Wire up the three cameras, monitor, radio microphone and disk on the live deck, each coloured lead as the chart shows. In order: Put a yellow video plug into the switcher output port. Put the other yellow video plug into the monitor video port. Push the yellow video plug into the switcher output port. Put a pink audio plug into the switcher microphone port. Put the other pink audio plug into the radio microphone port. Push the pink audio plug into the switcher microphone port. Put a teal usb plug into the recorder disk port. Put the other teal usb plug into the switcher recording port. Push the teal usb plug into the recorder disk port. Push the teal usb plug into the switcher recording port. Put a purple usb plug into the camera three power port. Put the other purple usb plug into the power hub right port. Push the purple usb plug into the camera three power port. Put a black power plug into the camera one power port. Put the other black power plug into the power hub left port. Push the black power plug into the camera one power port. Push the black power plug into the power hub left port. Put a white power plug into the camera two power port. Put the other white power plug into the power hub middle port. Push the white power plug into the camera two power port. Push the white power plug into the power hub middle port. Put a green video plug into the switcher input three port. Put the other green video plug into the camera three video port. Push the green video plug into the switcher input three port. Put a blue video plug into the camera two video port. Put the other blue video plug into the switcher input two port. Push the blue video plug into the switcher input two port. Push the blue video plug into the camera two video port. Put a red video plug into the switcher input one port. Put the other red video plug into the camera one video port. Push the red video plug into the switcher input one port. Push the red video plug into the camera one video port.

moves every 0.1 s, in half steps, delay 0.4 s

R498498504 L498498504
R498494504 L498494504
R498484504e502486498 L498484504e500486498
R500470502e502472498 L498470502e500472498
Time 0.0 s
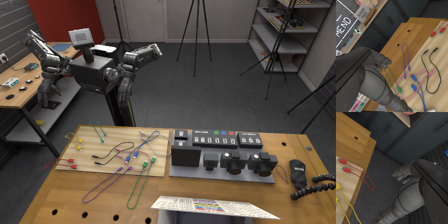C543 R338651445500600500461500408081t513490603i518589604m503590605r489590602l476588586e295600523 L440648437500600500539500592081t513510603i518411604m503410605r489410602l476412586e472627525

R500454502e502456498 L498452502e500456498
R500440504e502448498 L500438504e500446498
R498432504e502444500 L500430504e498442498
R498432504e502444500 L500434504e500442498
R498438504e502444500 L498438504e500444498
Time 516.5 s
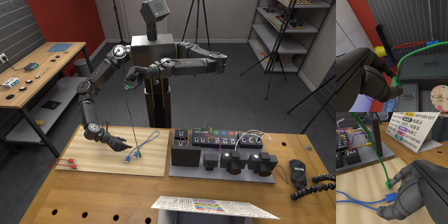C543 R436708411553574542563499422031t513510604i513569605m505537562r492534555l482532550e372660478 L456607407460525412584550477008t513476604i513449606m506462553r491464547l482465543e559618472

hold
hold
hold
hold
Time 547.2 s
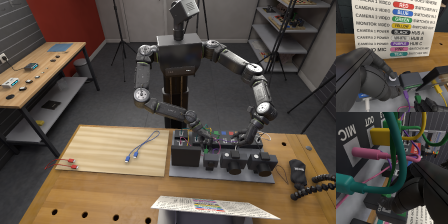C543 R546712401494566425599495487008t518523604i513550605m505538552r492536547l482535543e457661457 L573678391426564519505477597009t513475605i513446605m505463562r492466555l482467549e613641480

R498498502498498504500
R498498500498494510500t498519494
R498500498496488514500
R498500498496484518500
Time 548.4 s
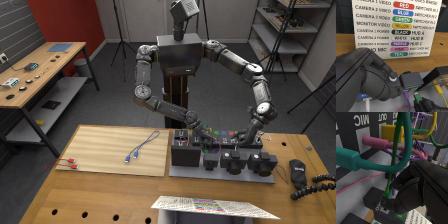C543 R546712400494561421599511501008t513523604i513550606m505538552r492536547l482535543e459654454 L573679390426564519505478597009t513475605i513446605m505463562r492466555l482467549e613641480

hold
hold
R496498502500502496500
R496498502502506490500
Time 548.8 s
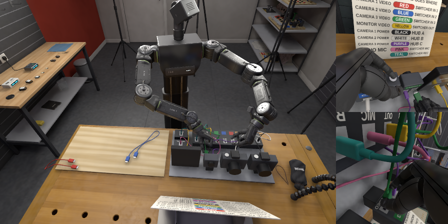C543 R546712399494561421599515504008t513523604i513550606m505538552r492536547l482535543e459652453 L573679390426564519505478597009t513475605i513446605m505463562r492466555l482467549e613641480

R496498500504510484500
R498498500504514478500e492524508
R496498500504514478500
R496498500502512480500
hold
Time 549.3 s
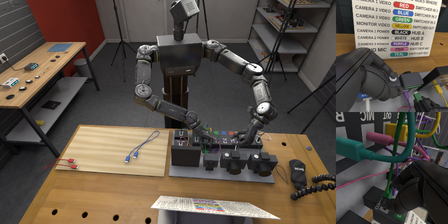C543 R546712399495561421599512502008t513523604i513550606m505538552r492536547l482535543e459653453 L573679390426564519505478597009t513475605i513446605m505463562r492466555l482467549e613641480

hold
hold
hold
R500500500502502500500
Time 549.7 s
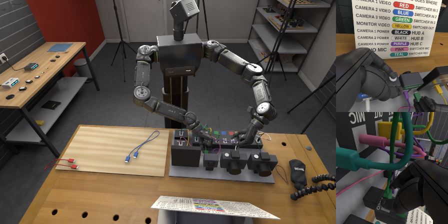C543 R545712399496564423600500495008t513523604i513550606m505538552r492536547l482535543e457658455 L573679390426564519505478597009t513475605i513446605m505463562r492466555l482467549e613641480

R500500498502502502500
R500500498502502502500
R498498496
R498498494
R496498492
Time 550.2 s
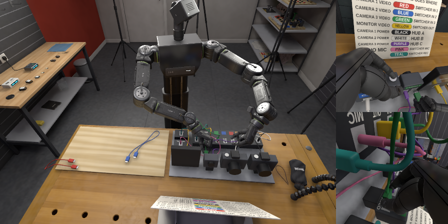C543 R545712399496564423600499494008t513523604i513550606m505538552r492536547l482535543e457658455 L573679390426564519505478597009t513475605i513446605m505463562r492466555l482467549e613641480

R496498490
R496498488
R496500486
R496500484
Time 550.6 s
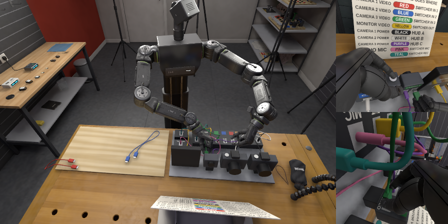C543 R546712398495565424600500494008t513523604i513550606m505538552r492536547l482535543e458657455 L573679390426564519505478597009t513475605i513446605m505463562r492466555l482467549e613641480

R494500484
R494500486
Rt497519494
hold
